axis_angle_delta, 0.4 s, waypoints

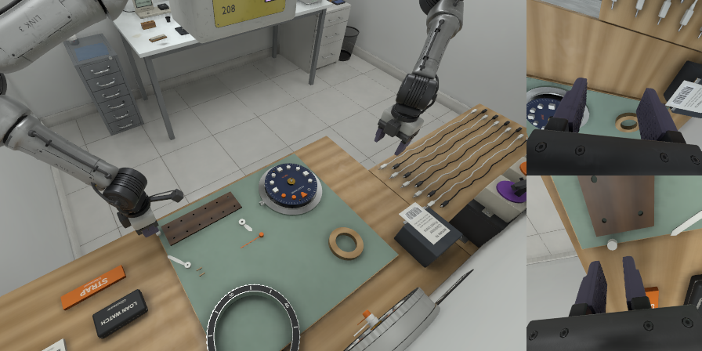R 247 -443 71, 0 0 -100, 100 -1 0, 23. L 450 248 191, 0 1 -100, 100 9 0, 60. Base. Camera 736 -409 756, -52 37 -77, 56 83 2

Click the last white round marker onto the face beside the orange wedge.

right position: 0.0 0.1 -4.1; rotation: -1.00 -0.04 -0.01 0.5
